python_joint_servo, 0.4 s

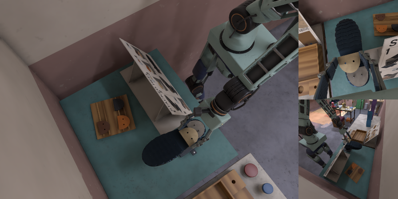R joints -99 33 -63 131 -133 -11 -3, 426 258 217, 52 4 -85, 7 -100 0, 73. Torso joints 448. Base. Camera 651 408 1130, -16 -36 -92, -88 47 -3
arm.servo_j([-1.727, 0.569, -1.101, 2.289, -2.314, -0.191, -0.046])
arm.gripper.move(0.073)
torso.move(0.448)
base.move(0.000, 0.000, 0.000)

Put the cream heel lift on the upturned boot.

arm.servo_j([-1.835, 0.536, -1.162, 2.375, -2.312, -0.157, -0.030])
arm.gripper.move(0.063)
